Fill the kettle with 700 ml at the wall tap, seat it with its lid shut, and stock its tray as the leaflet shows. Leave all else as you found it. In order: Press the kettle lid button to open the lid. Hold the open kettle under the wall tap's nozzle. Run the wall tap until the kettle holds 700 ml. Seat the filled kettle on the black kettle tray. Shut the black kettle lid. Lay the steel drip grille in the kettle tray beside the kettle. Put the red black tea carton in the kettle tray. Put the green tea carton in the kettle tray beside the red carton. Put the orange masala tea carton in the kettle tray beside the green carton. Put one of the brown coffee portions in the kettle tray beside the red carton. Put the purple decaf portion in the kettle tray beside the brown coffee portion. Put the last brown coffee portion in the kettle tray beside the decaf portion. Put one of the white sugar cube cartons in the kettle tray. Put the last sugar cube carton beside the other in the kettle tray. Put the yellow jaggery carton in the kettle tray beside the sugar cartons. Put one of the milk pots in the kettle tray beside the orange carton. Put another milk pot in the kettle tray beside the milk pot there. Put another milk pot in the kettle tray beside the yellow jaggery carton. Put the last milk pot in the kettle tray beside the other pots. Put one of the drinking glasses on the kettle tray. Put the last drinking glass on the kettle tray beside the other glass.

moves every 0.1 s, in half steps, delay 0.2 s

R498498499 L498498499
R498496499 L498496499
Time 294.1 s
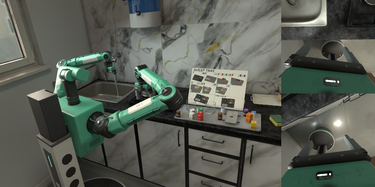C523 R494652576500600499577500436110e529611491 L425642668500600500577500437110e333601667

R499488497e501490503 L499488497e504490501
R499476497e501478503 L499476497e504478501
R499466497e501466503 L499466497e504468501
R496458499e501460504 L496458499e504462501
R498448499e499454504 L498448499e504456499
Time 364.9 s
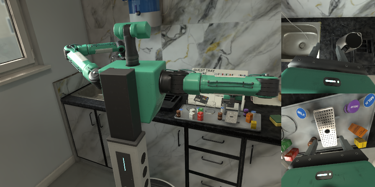C523 R639683564500600500589500455077e638600475 L467616694524581553580515442056e366568629

L411494500
L423498500
L441498500
L467498499
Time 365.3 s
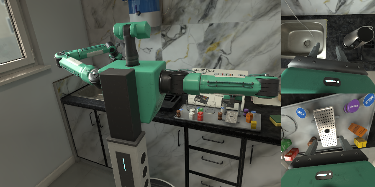C523 R639683564500600501589500455077e638600475 L445615694524581553580515442056e352578618

hold
L499498497
hold
hold
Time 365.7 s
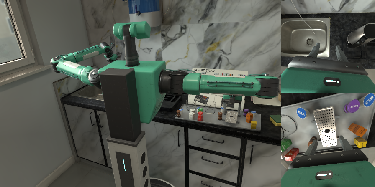C523 R639682564500600500589500455077e638600475 L437615694524581553580515442056e347583614

hold
L501498498
R501498498 L503498499
hold
hold
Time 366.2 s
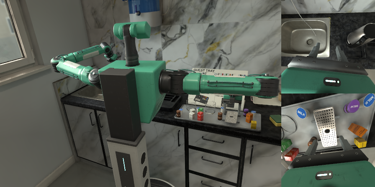C523 R639682564500600500589500455077e638600475 L437615694523581553580515442056e347582614

L499500497
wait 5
R498512499
R498528499498500499500
R498540499
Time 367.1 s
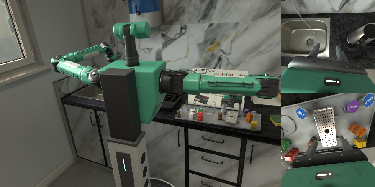C523 R639682564500600500589500455077e638600475 L438615694523581553580515442056e348582614

R498546499
R498540499
R499532497
R499516497
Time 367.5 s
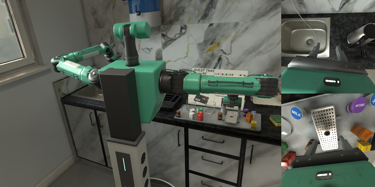C523 R639689564500600499589499455077e639602478 L438615694523581553580515442056e348582614

R499504497
hold
R498498499500500500489
hold
